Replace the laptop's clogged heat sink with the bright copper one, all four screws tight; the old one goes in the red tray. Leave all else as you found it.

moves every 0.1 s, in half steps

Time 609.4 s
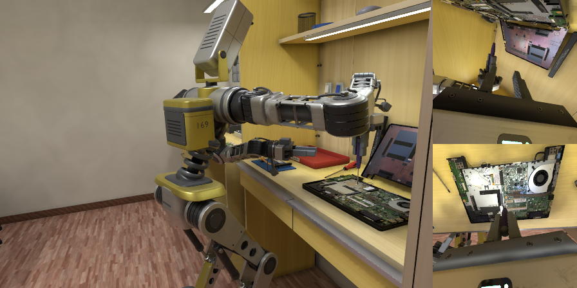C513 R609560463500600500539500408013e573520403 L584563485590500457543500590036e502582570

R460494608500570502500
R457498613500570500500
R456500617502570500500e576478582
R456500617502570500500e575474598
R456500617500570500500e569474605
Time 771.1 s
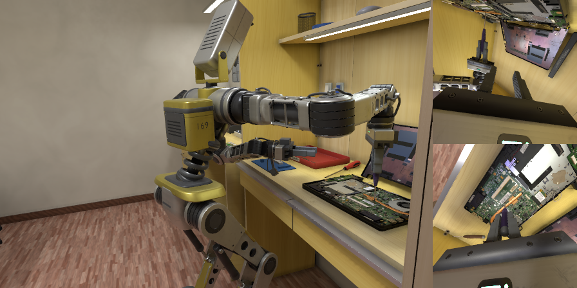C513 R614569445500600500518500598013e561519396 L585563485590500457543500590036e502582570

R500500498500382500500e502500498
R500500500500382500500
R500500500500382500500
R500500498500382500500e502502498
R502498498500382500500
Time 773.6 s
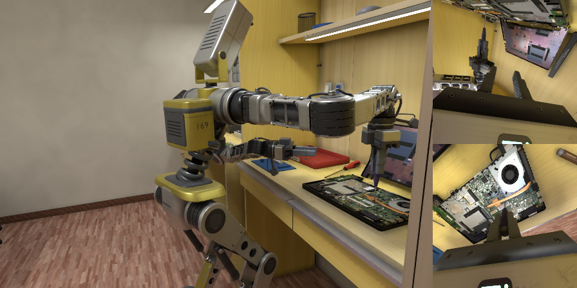C513 R615570445500600500500500400013e562519397 L584563485590500457543500590036e502582570

R500508500500622500500e498500498
R500508500500620500500e498500500
R498508500500620500500e498500500
R498508500500620500500e497500497
R500508500500620500500e498500500
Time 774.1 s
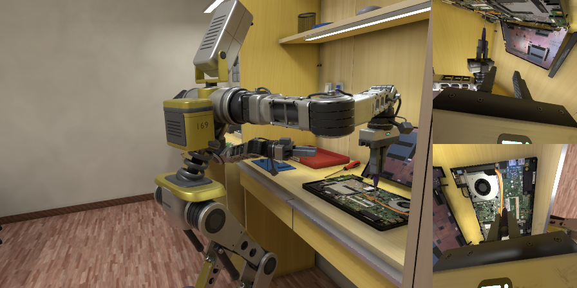C513 R615570445500600500406500467013e561519397 L584563485590500457543500590036e502582570

R500508500502620500500e498500500
R500508500502622500500e498500500
R500508500500622500500e498500498
R500508502500620500500e498500500
R500508502500620500500e498498498
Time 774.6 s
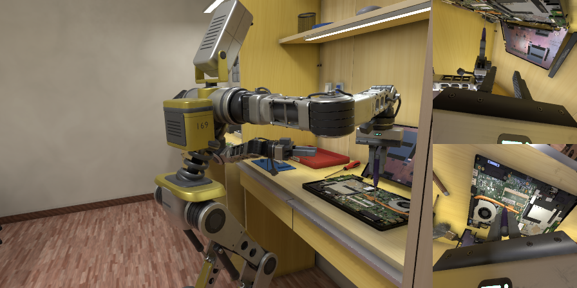C513 R615570445500600500429500571013e561519397 L584563485590500457543500590036e502582570

R500508500500620500500e498500500
R500508500500620500500e498500498
R500508500500622500500e498500498
R500508500500622500500e500500500
R500508500500620500500e500500500
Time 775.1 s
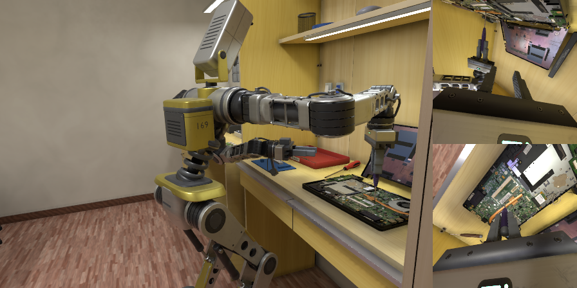C513 R615570445500600500533500594013e561519397 L584563485590500457543500590036e502582570

R500508500500620500500e500500500
R500508500500622500500
R502508500500622500500
R502508500500620500500e500500498
R500508500500620500500e502502500
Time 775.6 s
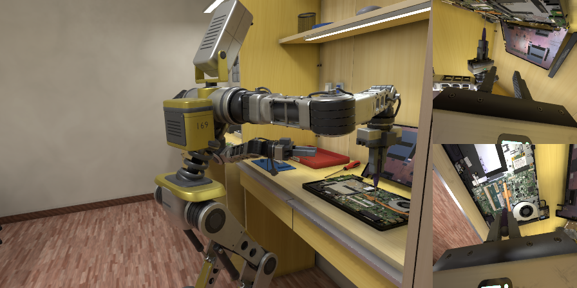C513 R615570445500600500599500511013e562519397 L584563485590500457543500590036e502582570

R500508500500622500500e498502498
R500508500502614500500e498502500
R500508498502572500500
R500508500
hold
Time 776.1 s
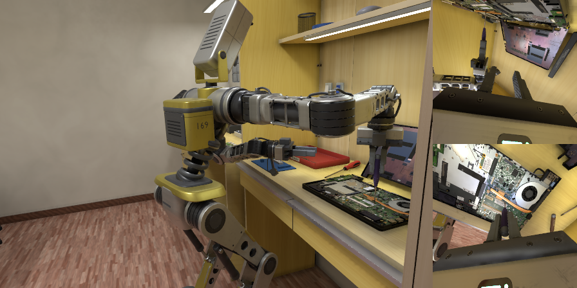C513 R615570445500600500586500449013e562519397 L584563485590500457543500590036e502582570

hold
R500502500
R500496500500494500500
R500496500500452500500
R498498502500408500500
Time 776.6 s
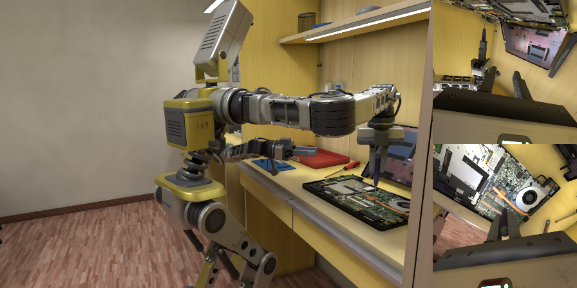C513 R615569445500600500596500472013e562519397 L584563485590500457543500590036e502582570

R498500500500388500500e500500498
R500500500500382500500
R500500500500382500500
R498500500500382500500e500502498
R498500500500382500500
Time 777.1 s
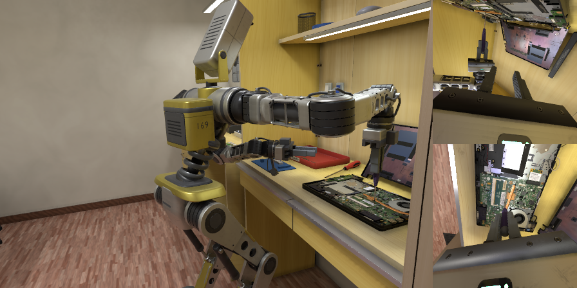C513 R615569445500600500567500574013e561519397 L585563485590500457543500590036e502582570

R500500498500382500500
R500500498500382500500e502502498
R500500500500382500500
R500500500498382500500
R500500498498390500500e500502498
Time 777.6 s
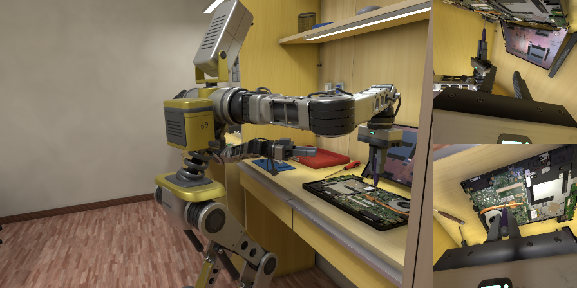C513 R615569445500600500463500593013e561519396 L585563485590500457543500590036e502582571

R500506498500432500500
R500510500500484500500
R500508502500546500500
R500508502500594500500
R500508500502616500500e500504500
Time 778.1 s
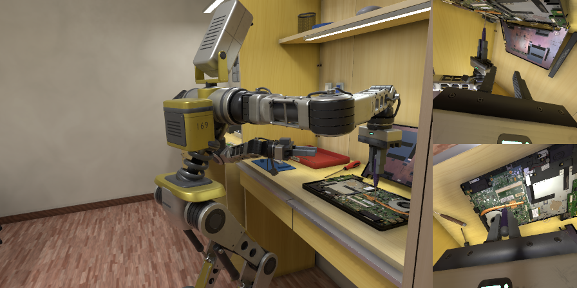C513 R615570445500600499489501599013e561519396 L584563485590500457543500590036e502582571

R500508500502620500500e500504498
R500508502500620500500e500502498
R500508502500622500500e502498498
R502508500502622500500e500500500
R502508500502620500500e500500500
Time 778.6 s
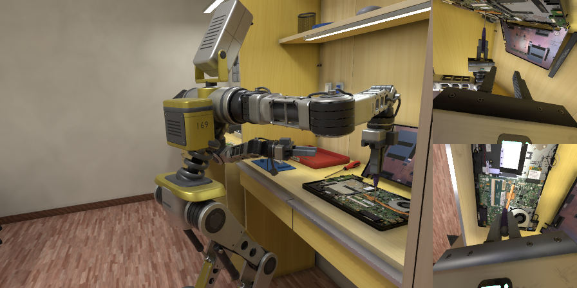C513 R615570445500600500585500553013e561519397 L584563485590500457543500590036e502582570

R502508500500620500500e500502500
R502508500500622500500e500500500
R502508500500622500500e498500500
R502508500500612500500e498500500
R500508500500572500500
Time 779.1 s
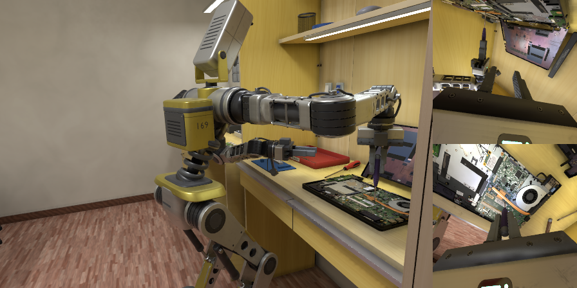C513 R615570445500600500588500453013e562519397 L584563485590500457543500590036e502582570

hold
hold
hold
R500502500
R500496500502500500500
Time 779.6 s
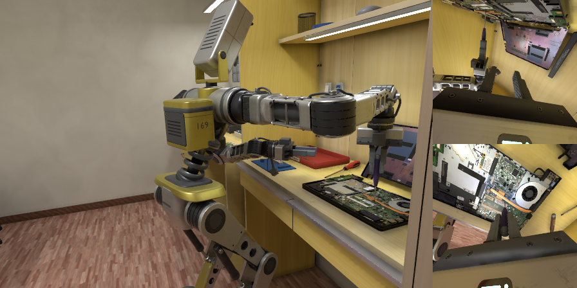C513 R615570445500600500586500449013e562519397 L585563485590500457543500590036e502582570

R500488500500480500500
R500482502500458500500
R495476511500446500500
R491470525500444500500
R480466555500442500500
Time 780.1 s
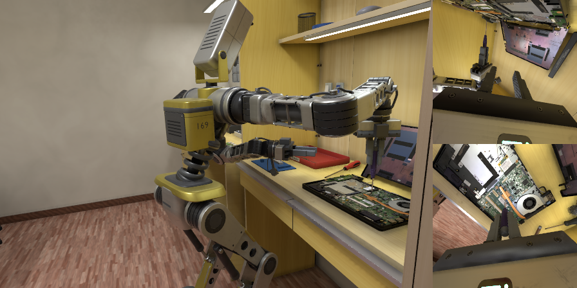C513 R613563449500600500599500490013e563519397 L584563485590500457543500590036e502582570

R469468583500442500500
R461480602500442500500
R457494613500442500500
R456500617500442500500
R456502617502440502500
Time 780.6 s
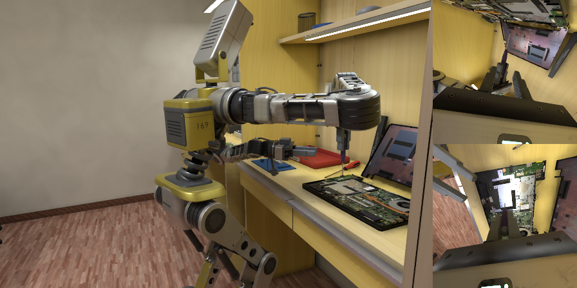C513 R603559476501600499592500540013e581518409 L585563485590500457543500590036e502582570

R456500617502442502500e581490587 Le500498500
R456500617502442500500e576482603
R456500617500442500500
R455500619502442500500
R455500619502442500500
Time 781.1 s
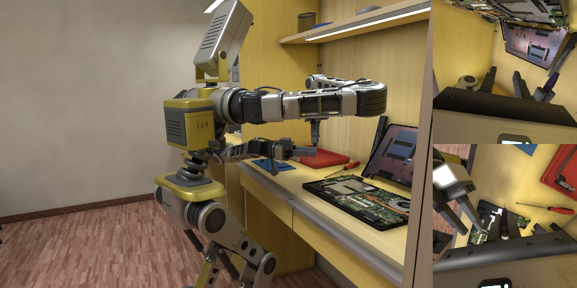C513 R590560512500600500551500586013e602515438 L585563485590500457543500590036e502582570

R456500617502442500500
R456500617502442500500
R456500617500442500500
R456500617500442500500e495494628
R456502617502440500500e481492623
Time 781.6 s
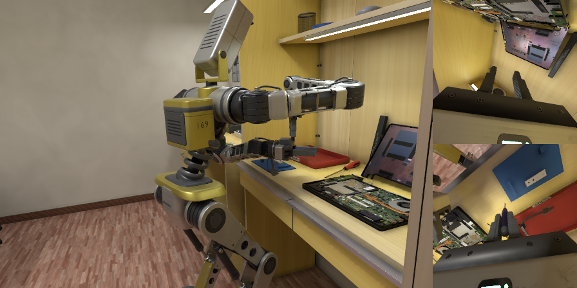C513 R579560541500600499503501600013e606514475 L585563485590500457543500590036e502582570

R459504612502440500500
R463512602502442500500
R473528578502442500500
R483544551502442498500
R491540531502442498500
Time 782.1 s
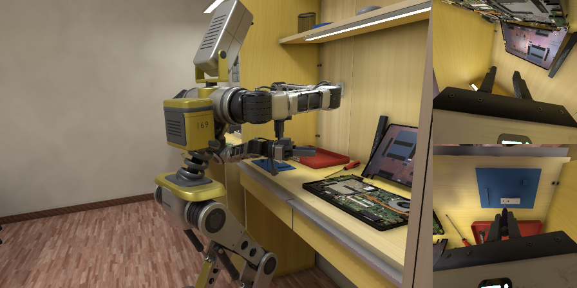C513 R570567566500600500444500583013e598517499 L585563485590500457543500590036e502582570

R496528518502446500500
R498514508500466500500
hold
hold
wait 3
R500502500
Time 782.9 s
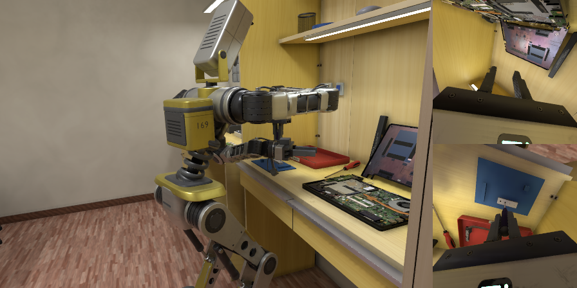C513 R569569567500600500428500570013e597519501 L585563485590500457543500590036e502582571

R500506500
R500512500
hold
hold
R500502500
R500498500
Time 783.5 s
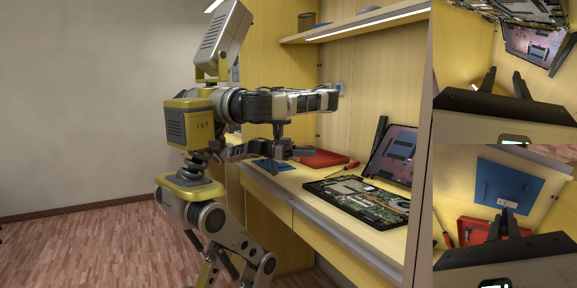C513 R569570567500600500428500570013e597520501 L584563485590500457543500590036e502582571

R500492500
R500486500
R500482500e500484498
R500480500
R500480500
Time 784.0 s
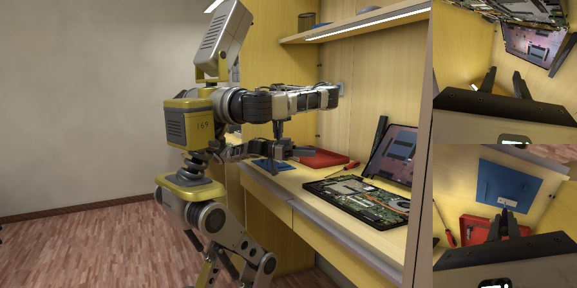C513 R569567567500600500428500570013e597517501 L584563485590500457543500590036e502582571

R500482500
R500490500
hold
R500500500
hold
R500498498500494500500
